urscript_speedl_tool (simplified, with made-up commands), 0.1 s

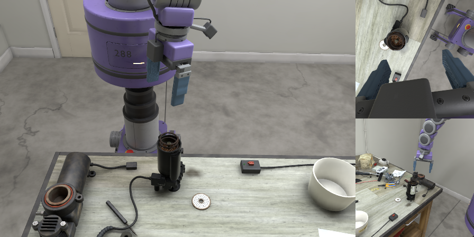R -19 400 561, -10 99 -6, -56 -1 83, 94. Camera 677, 2 66 75, 100 -3 0

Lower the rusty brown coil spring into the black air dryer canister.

halt
